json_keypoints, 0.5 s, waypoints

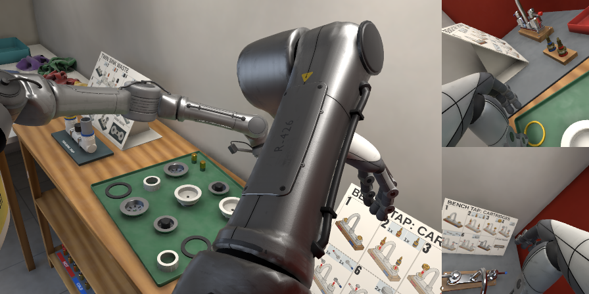R 668 -141 489, 0 0 -100, 100 0 0, 104, tips 9 -10 133, 25 112 135, 7 113 135, -11 113 131. L 745 365 81, 1 -1 -100, -48 88 -2, 43, tips 14 -21 134, 26 -80 136, 7 -80 136, -11 -44 71. Base. Camera 432 -558 843, 14 85 -51, 99 -14 5
{"right": {"points": [668.1, -140.4, 609.0, 606.0, -140.6, 489.1, 729.7, -140.6, 488.9], "thumb": [8.8, -9.9, 133.1], "index": [24.9, 112.2, 134.9], "middle": [6.5, 112.7, 135.3], "ring": [-11.4, 113.1, 131.4]}, "left": {"points": [743.6, 366.3, 200.9, 730.0, 392.2, 80.4, 760.3, 336.9, 81.6], "thumb": [13.7, -21.2, 134.2], "index": [25.8, -80.4, 135.5], "middle": [6.9, -80.5, 135.5], "ring": [-10.6, -43.7, 71.1]}, "base": [0.0, 0.0, 0.000]}

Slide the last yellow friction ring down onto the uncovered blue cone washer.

{"right": {"points": [667.9, -140.5, 609.0, 605.9, -140.6, 489.1, 729.6, -140.6, 488.9]}, "left": {"points": [744.3, 365.4, 193.6, 730.6, 392.4, 73.3, 759.6, 336.5, 73.9], "thumb": [13.6, -21.6, 134.2], "middle": [6.9, -79.9, 135.5], "ring": [-10.7, -43.7, 71.2]}}
